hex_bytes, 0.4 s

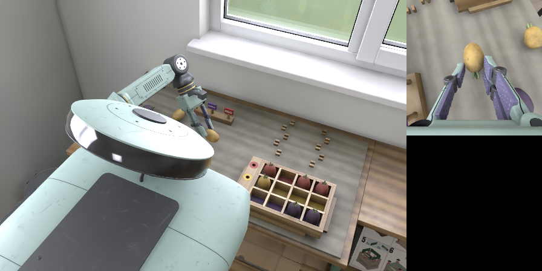R 11 933 977, 42 80 -43, -70 -1 -71, 33. Base. Camera 1014, 0 70 71, 100 0 0

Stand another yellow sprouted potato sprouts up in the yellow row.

A527CC8DC94C5BD55FCDD800800800
